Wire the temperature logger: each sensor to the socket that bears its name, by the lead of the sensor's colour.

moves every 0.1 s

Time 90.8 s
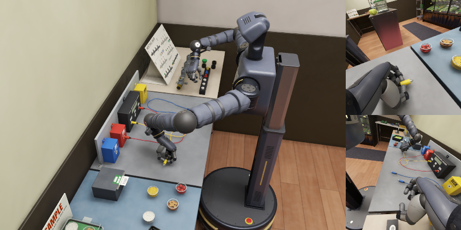C537 R542754668534591477444500417014t517526607i517568607m506544574r490540566l479539560e609704733 L492780521484591462404495527001t517466606i519443607m507456563r490459557l478459551e513695495

L499479523502514506500r500499499
L498481530503516506500
L497484536503517506500
L497486542503517506500
L496489546504517506500e487489527
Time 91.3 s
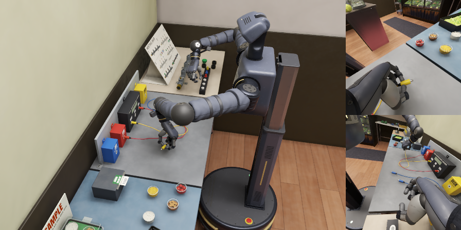C537 R542754668534591477444500417014t517526607i517568607m506544574r490540566l479539560e609704733 L490770539464590475417482553001t517466606i519443607m507455563r490458556l478459551e510690502

L496492549504517506500
L495493550504516505500t502489495i502512494r500499500
L495495551505515504500
L495497552505515504500
L494499552505514504500
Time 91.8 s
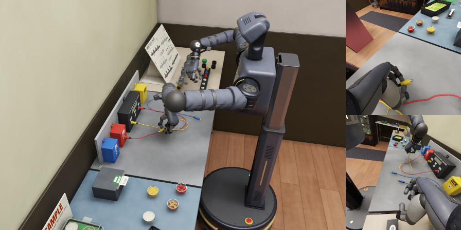C537 R542754668534591477444500417014t517526607i517568607m506544574r490540566l479539560e609705733 L487767567451587495439470573001t518466606i519443608m507455563r490457556l478459551e503687520

L494500552505514504500
L494501552506514504500
L494501552506514503500e496501535
L493502551505514503500e498500536
L493503551505514503500
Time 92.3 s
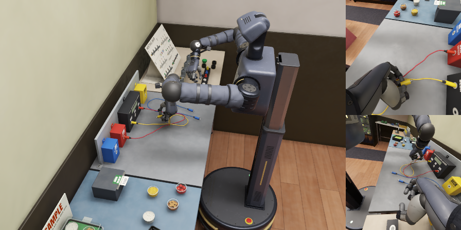C537 R542754668534591477444500417014t517526607i517568607m506544574r490540566l479539560e609704733 L484767597447584516461460583001t518466606i519443608m507455563r490457556l478459551e500688541

L493504551506514502500t502486493i503514492
L492504551506514502500t502484491i503516490
L492505551506514502500t503481489i504518488
L492506551507515502500t503479487i505519486
L491507551507515501500t503477485i505521484
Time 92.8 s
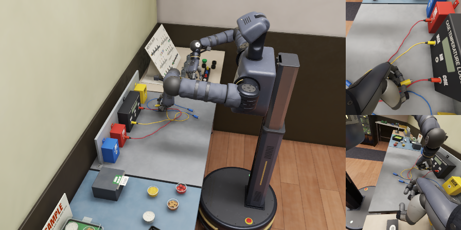C537 R542754668534591477444500417014t517526607i517568607m506544574r490540566l479539560e609705733 L480770626452579538485450585001t518465606i519444608m507455563r490457556l478459551e502693558

L489507550507516501500t503475484i505523483
Re500500500 L489507547508516500500e505517519
L489507543508516500500e505528513
Re501500500 L490507535507515500500e504533508
L491507527506512500500e505531505
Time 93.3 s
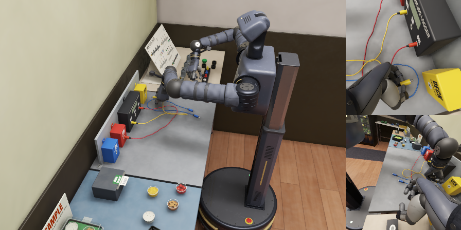C537 R542754668534591477444500417014t517526607i517568607m506544574r490540566l479539560e609704733 L475774651467573560509439579000t517465606i519444608m507455563r490457556l478459551e505705568

L493505518504509500500e504523503
L495502511503506500500e502511502
L498501504t504476484i505522483l500499500e500504501
Lt504480488i504519487m500499499r499499499l500499499e500502500
Lt503484491i503515491m500499498r499499498
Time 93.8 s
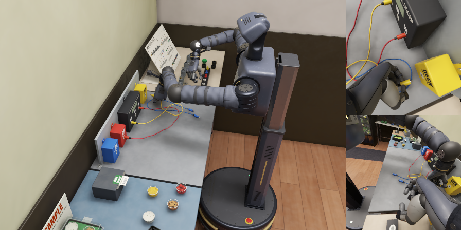C537 R542754668534591477444500417014t517526607i517568607m506544574r490540566l479539560e609705733 L473775657473570566516436575001t516465606i519444608m507455563r490457556l478458551e506711569

Lt502488493i502513493
hold
L500500500m500500501r500500501
hold
L500500500
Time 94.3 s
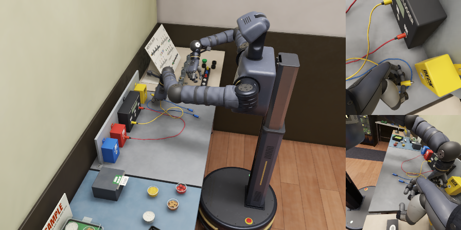C537 R542754668534591477444500417014t517526607i517568607m506544574r490540566l479539560e609705733 L473775657473570566516436575001t516466606i523444608m507454562r490456555l478458550e506711569

Lt504487493l501500501
hold
hold
L500500500
L498500500500498500500
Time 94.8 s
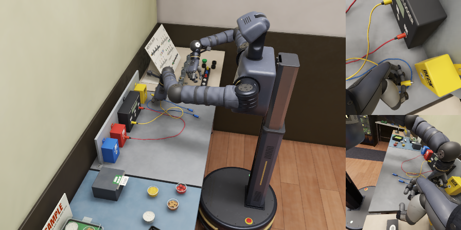C537 R542754668534591477444500417014t517526607i517568607m506544574r490540566l479539560e609705733 L473775657473570566516436575001t516466607i523444608m507454562r490456556l478458551e506711569

L494501501499493499500e505509508
L491501502499489497500e507511514
L489502503499486496500e509507518
L488501503500487498500t505486493
L490501502500492499500
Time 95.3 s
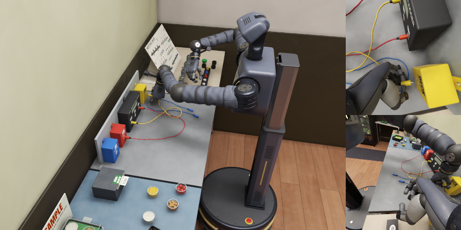C537 R542754668534591477444500417014t517526607i517568607m506544574r490540566l479539560e609705733 L468776658464572559499436577001t516466607i523444608m507454562r490456556l478458551e510715576

L492500501
L493499501500499500500
L493499501
L492499500t504484491i499515490
L491499500t505481489i500517488
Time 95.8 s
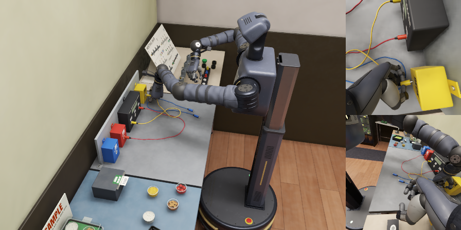C537 R542754668534591477444500417014t517526607i517568607m506544574r490540566l479539560e609705733 L466776659463572558496436577001t516465606i522444608m507454562r490456556l478458551e511715579

L490499500t506479487i501519487
L489500499t507477485i504520485
L488500498t507475484i505522484
R498500499 L486499497t508474483i506523483
L484499497t505475484i505524482
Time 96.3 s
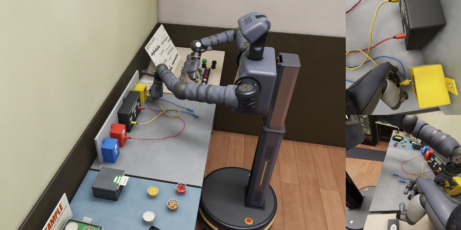C537 R543754668534591477444500417014t517526607i517568607m506544574r490540566l479539560e609705733 L465776660463572558496436577001t516465606i518444608m507454562r490456556l478458551e512714581

L483499497i506524482
L484499497
hold
hold
L488499498
hold
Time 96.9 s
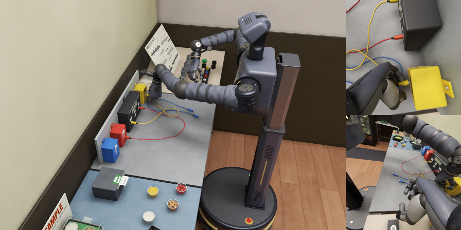C537 R543754668534591477444500417014t517526607i517568607m506544574r490540566l479539560e609705733 L463776660463572558496436577000t512464605i518443608m507454562r490456556l478458551e513714582

hold
L488499497
L487498496
L486498496
L485498496
